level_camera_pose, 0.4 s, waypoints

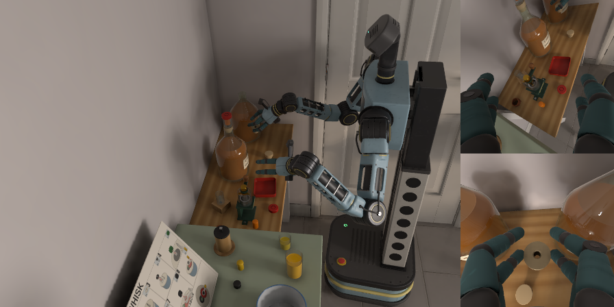R -12 1189 1630, -76 61 21, 26 0 96, 33, tips 19 -25 131, 19 24 131, -19 26 132, -19 -27 132. L 56 1039 1143, -40 62 67, 91 35 22, 112, tips 19 66 131, 19 -66 131, -19 -66 131, -19 66 131. Base. Camera 1364, -7 64 77, 99 11 0
R497797657424561521526500596033t500500500i500500500m500500500r500500500 L514760536460562567591535522112t500500500i500500500m500500500r500500500 B500500500

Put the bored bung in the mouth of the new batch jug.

R499775670424562521526499597033m500496499r500503500 L514760536460562567591536522112
